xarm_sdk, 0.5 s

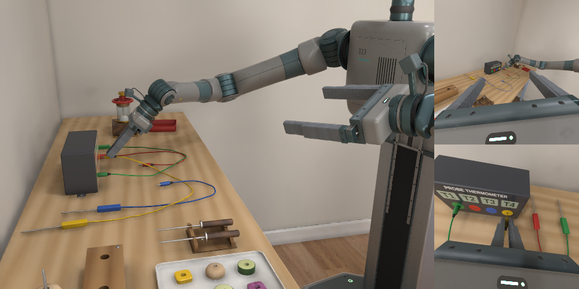R 834 -407 53, 65 -15 -74, -22 -97 0, 11. L 585 280 322, 30 -95 -12, -89 -33 33, 128. Base. Camera 1095 909 509, -42 -85 -31, -90 44 0
right.set_servo_cartesian([833.8, -407.0, 53.3, 179.9, -41.9, -12.8])
right.set_gripper_position(71)
left.set_servo_cartesian([584.7, 280.4, 322.1, 110.6, -69.2, -1.7])
left.set_gripper_position(850)
base.move(0.0, 0.0, 0.0)

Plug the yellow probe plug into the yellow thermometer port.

right.set_servo_cartesian([853.6, -410.9, 53.9, 180.0, -41.9, -12.8])
right.set_gripper_position(0)
left.set_servo_cartesian([584.5, 280.5, 322.1, 110.7, -69.3, -1.8])
base.move(0.1, 0.0, 0.0)
